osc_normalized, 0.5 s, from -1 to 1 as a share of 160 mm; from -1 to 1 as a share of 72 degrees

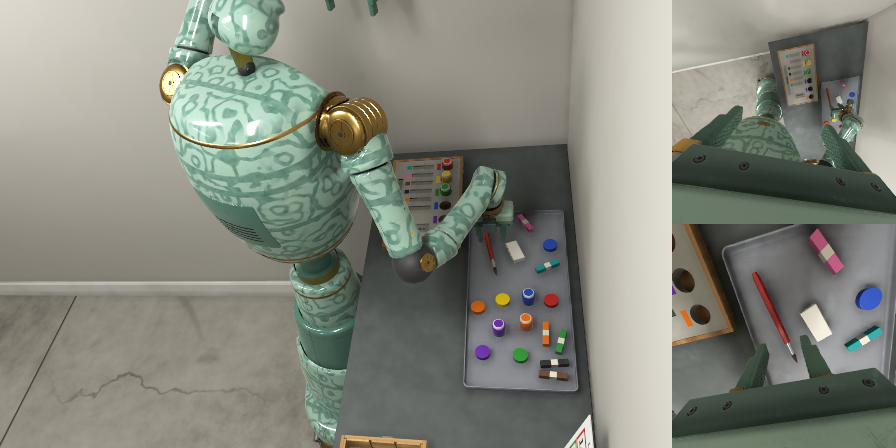R 239 -410 81, 6 4 -100, 39 -92 -1, 44. L 345 -48 637, 0 0 -100, 0 -100 0, 110. Base. Camera -741 -918 1390, 48 51 -72, 53 -82 -23

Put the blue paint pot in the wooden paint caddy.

[-0.441, -0.602, -0.034, -0.019, 0.033, -0.008, 0.19, 0.000, 0.000, 0.000, 0.000, 0.000, 0.000, -1.00, 0.000, 0.000, 0.000]
